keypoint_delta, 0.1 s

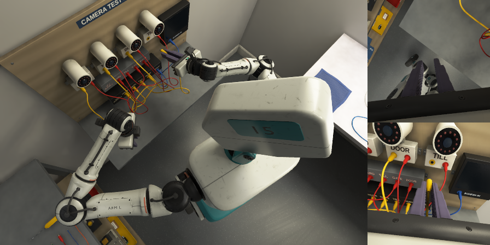R -51 753 608, -67 40 63, 68 -1 73, 13. L -179 854 223, 0 100 0, 1 0 100, 26. Base. Camera 1038, 4 94 34, 100 -4 0

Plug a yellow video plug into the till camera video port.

R465508527511487520494488500 L499500500501500500501500500 B500500500
